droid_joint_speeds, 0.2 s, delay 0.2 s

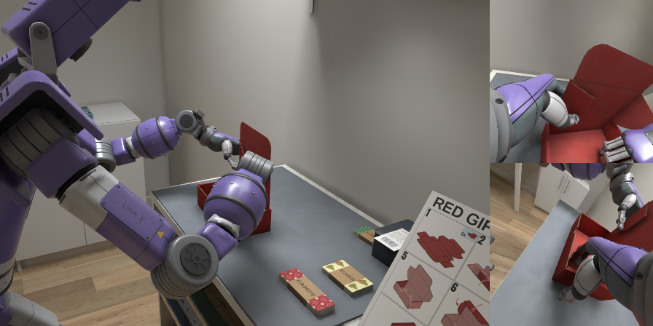R joints 66 32 -38 100 71 -83 -37, 484 -86 846, -2 -4 -100, 19 98 -4, 66, tips 15 7 124, 21 87 126, 4 87 126, -13 88 122. L joints 60 27 -21 96 64 -59 39, 591 57 938, -5 -81 -58, -100 5 2, 9, tips 15 -32 124, 21 -55 126, 4 -56 125, -12 -57 122. Torso joints 406. Base. Camera 40 -938 1411, 45 81 -37, 88 -48 2

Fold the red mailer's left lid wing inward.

[0.00, 0.00, 0.00, 0.00, 0.00, 0.00, 0.00, 0.20, 0.000, 0.000, 0.000, 0.000, 0.000, 0.000, 0.000, 0.000, 0.000, 0.000, 0.000, 0.000, 0.00, 0.00, 0.00, 0.00, 0.00, 0.00, 0.00, 0.65, 0.001, 0.058, 0.000, 0.000, -0.065, 0.000, 0.000, -0.057, 0.000, 0.000, -0.052, 0.000, 0.000, 0.000, 0.000, 0.00]
